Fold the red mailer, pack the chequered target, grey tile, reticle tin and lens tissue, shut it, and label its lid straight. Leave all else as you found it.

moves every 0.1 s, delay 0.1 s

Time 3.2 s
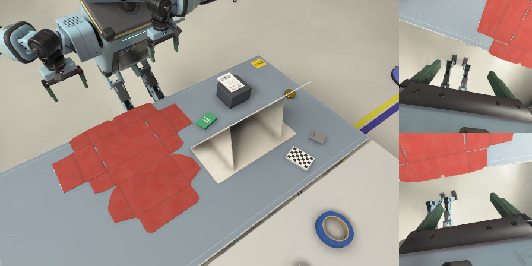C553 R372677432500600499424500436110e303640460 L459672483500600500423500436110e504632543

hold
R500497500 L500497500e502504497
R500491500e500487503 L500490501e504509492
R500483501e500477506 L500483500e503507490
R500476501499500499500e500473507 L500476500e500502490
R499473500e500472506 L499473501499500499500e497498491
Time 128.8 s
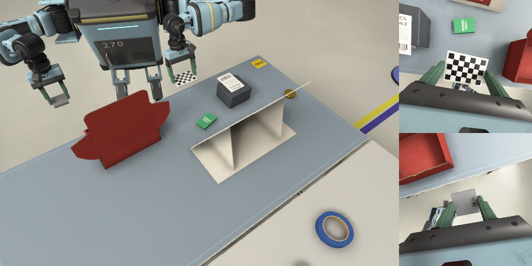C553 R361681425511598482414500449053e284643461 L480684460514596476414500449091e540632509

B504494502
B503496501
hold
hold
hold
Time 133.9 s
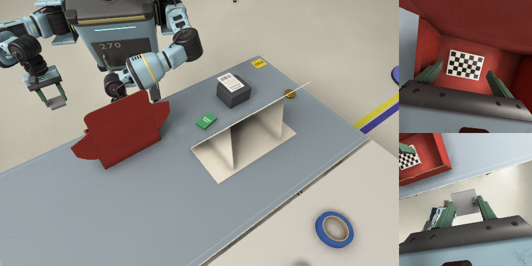C553 R359681422511598482415500448053e283643458 L429711411516596478418500442103e485642461

R534509483 L494462514
R547513477500498500500 L509473521
R554515474500498500500 L525484529e531486514
R556515474500498500500 L533488535e540488519
R555514475499498500500 L535487538e542488523
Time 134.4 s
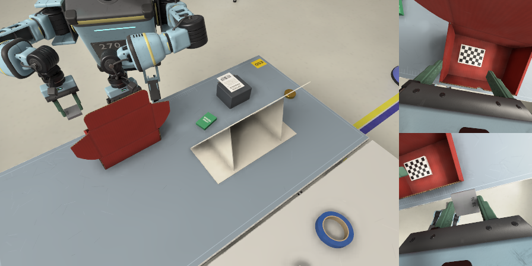C553 R378686413511598483416500446053e300644445 L431694421516596477418500442103e493631465

R549514477499498499500 L532489536e538491523
R542511480499498499500 L527490530
R534510483 L515495517
R527508487500499500500 L505499505
R515504492 L500500500
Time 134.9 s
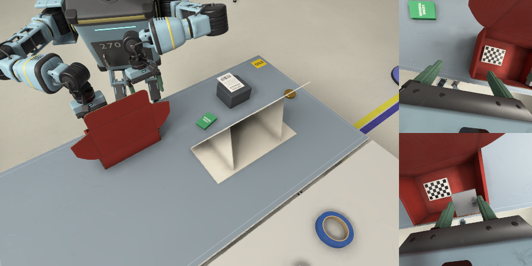C553 R403693401512598483418500443053e325647436 L446688438516596477418500442103e510627476

hold
hold
hold
hold
hold
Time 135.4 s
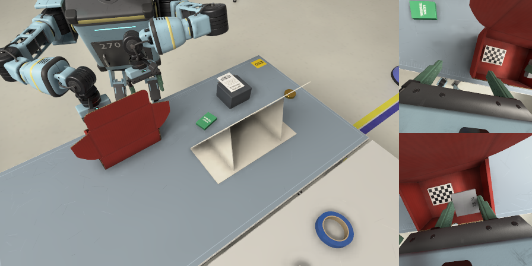C553 R407694399512598483418500443053e329647436 L446688438516596478418500442103e510627476

hold
R501499500
hold
hold
R500500500
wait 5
R503514494e504504499
R507528488e510511498
